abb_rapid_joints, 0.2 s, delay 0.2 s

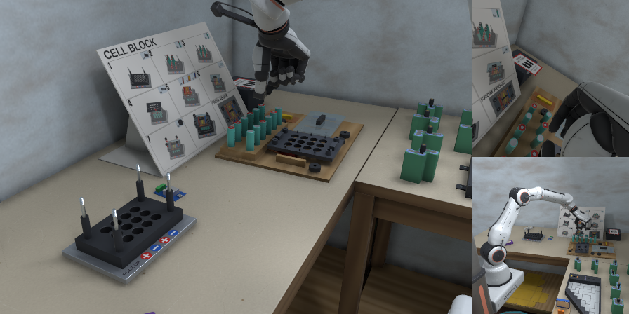R joints 25 30 77 -52 60 61, 687 -388 132, 12 1 -99, 14 -99 0, 6, tips 24 47 155, 25 87 157, 9 61 105, -14 57 94, -30 56 84. Torso joints 395. Base. Camera 173 497 469, 51 -74 -44, -83 -56 0
MoveAbsJ [25.2,30.0,77.1,-51.5,59.9,60.6], vmax, fine, tool0;
g_MoveTo 5.8;
Set_thumb [24.5,46.9,154.5];
Set_index [25.0,86.6,156.7];
Set_middle [8.9,61.4,105.4];
Set_ring [-14.2,57.1,93.7];
Set_little [-30.4,55.5,84.5];
Set_torso [395.3];
Set_base [0.0,0.0,0.0];

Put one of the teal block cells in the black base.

MoveAbsJ [25.1,30.2,77.8,-51.7,59.1,61.5], vmax, fine, tool0;
g_MoveTo 6.3;
Set_thumb [24.0,46.5,154.2];
Set_index [25.0,86.8,156.0];
Set_middle [8.8,61.4,105.4];
Set_ring [-14.3,57.4,94.2];
Set_little [-30.4,55.6,84.2];
